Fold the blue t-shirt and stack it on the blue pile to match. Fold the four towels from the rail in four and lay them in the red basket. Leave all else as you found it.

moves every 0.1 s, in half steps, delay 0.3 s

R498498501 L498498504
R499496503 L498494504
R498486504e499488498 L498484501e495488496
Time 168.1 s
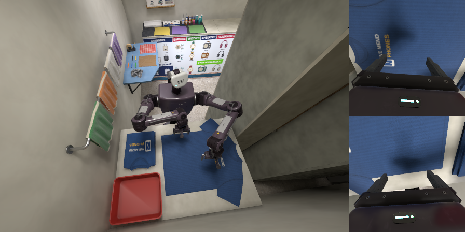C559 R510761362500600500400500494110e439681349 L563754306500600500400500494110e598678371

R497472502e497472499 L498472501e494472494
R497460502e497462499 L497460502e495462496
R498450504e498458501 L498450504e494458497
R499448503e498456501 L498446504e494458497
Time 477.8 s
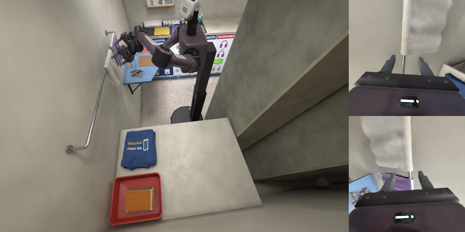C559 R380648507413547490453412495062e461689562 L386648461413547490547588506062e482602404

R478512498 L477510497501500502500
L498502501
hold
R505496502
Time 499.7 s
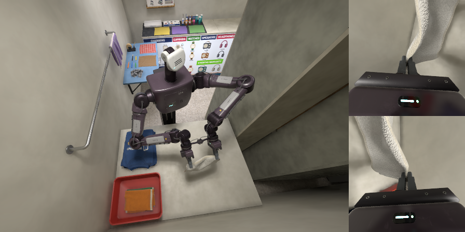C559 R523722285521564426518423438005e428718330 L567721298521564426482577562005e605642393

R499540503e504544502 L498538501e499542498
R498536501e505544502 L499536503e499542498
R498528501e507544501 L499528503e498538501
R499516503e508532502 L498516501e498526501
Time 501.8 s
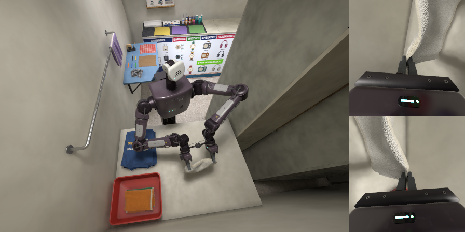C559 R521737284520564426517424438005e428736330 L565737296520564426483577562005e604659391

R448502461500516500500 L454500439498514501500e466508457
R450504460500516500500 L454502434500516500500
R452502456500516500500 L456500431500518500500
R455502457500518500500 L459502431498518501500
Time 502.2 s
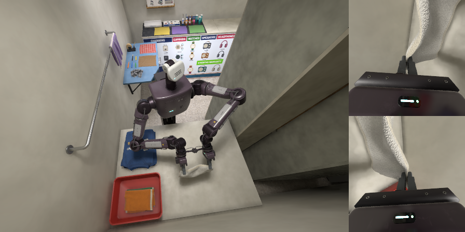C559 R511737277513564424511423437005e423735331 L556737284514564425489577563005e598660383

R460504458500518500500 L463502434498518501500
R465502458498518501500 L466504436500518500500e460516463
R473506460498518501500 L472506438500516500500
R478506464499516498500 L476506442499516498500
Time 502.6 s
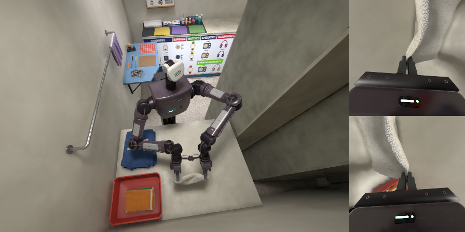C559 R500738267503565424503424435005e420736333 L546738268504564424496577564005e590663374

R484508468499514498500 L482506448500516500500
R490512471500512500500 L488508454498512501500
R495518475500508500500 L492518461498508501500
R495524480 L496526468499506498500
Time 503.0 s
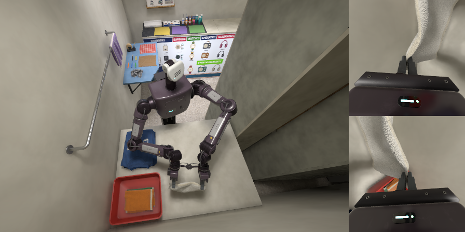C559 R493740257493564424495424436005e420734331 L539740254494565424505576564005e582667366

R497524486500504500500 L499526478499506498500
R501520493 L498522488
R504520507 L502522503502502499500
R504524519503500498500 L504526519504500500500
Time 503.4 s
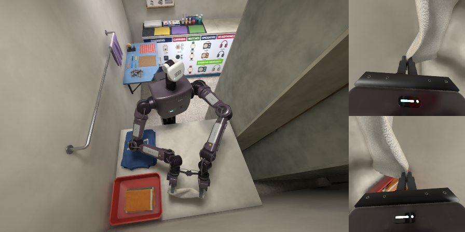C559 R492744251488565425491424436005e422734331 L537743245489565424509576564005e575673361

R503528526 L507528524
R506532527 L504532528502502499500e505510502
R503534526502502499500 L504536528e506510503
R505538529 L507536528502500499500
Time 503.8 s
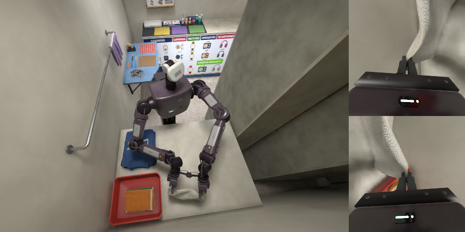C559 R492750250488566425489424435005e422735332 L537750243488566426510575565005e574676360

R507540533503500501500 L507540533
R506538536 L506540536502500499500
R506538538502500499500 L506540538
R506540540 L505540541502502499500
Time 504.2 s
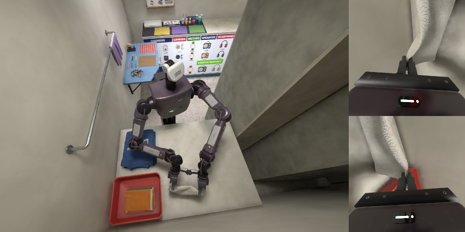C559 R492758256488567426489425434005e420736333 L538758248488567426511575566005e577678361

R506540540502500499500 L507540542
R507538542503500498500 L507540542503500501500
R508540543 L509542545e524528514
R509540545503500501500 L508540546502500499500e522528515
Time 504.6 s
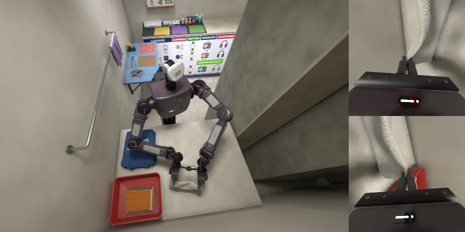C559 R494768264488568427489426433005e417735333 L539767256488568427511574567005e581681364

R509538545 L507538544
R508538546 L508538543502500499500
R507538544502500499500 L507538544e518526515
R507536544 L507536544502502499500e523532521
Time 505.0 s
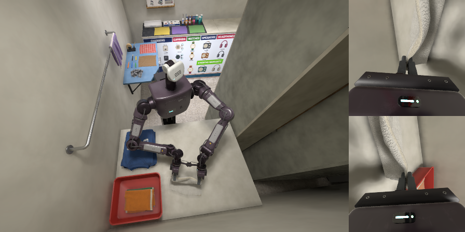C559 R495777273488569428489427432005e417735333 L541777266488569428511573568005e587686367

R507534544 L507534542
R508532543 L507532542
R507530542 L505532541e515526519
R506528540 L506528538e518534524
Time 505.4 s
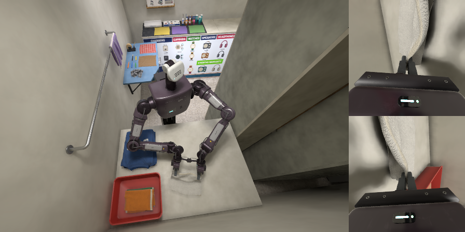C559 R497786282488569429489428432005e418733331 L542785275488569429512572568005e592691371

R506526538 L505526536
R505524536 L506526536500500500500
R504522532 L504522532
R504518528 L502518529e508518514
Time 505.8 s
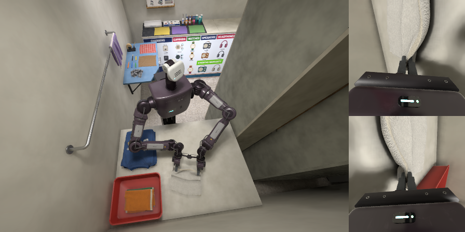C559 R498793291488569429489428432005e421731328 L544793283488570429512572569005e596697376

R503510517 L503510517
R499502507
hold
hold
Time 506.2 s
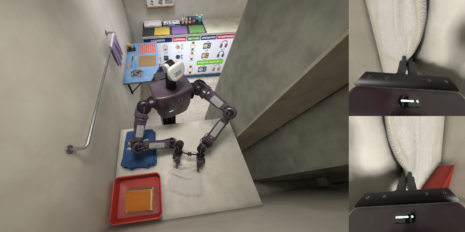C559 R500798297488569429489428432005e425731327 L545798290488569429512572568005e598700379

R500500509502500499500 L499498507502500499500
R501500513504500500510 L501500513504500500510
R501498511503500501509 L501498511503500501509
R500496504500500500521 L500496504502500499521
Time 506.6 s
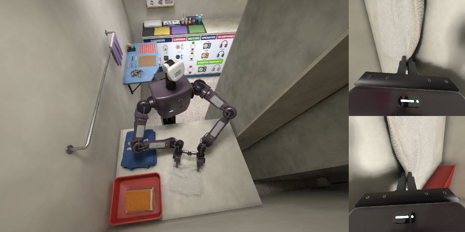C559 R500798298488570429489428431005e425731327 L545798291488569429511572568005e599701380

R499496503502500499500 L499496503
R499494503503500498500 L499494503503500498500
R499494507505500497500 L499496507504500500500
R501496513504498495500 L501496511504500500500
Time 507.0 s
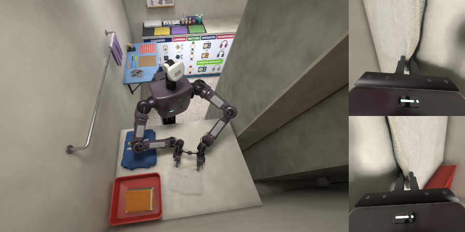C559 R500798300488571430489429430015e425732328 L545798292488571430511571570014e599700380

R504496519507494492500 L502496515508500498500
R505494520511494491500 L502494520512500498500
R501494522513494490500 L501492522515500498500
R503494526515494489500 L502492524517500497500
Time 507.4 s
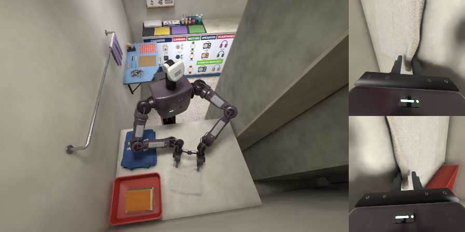C559 R500798300490573432488432428026e422733329 L545798293489573432512569572026e600699380

R504492528517494490500 L503492526520500495500
R505486525518496492528 L505488525521500497528
R500478512518494495500 L503478521520494498500
R499472498514490497500 L502470515515490498500
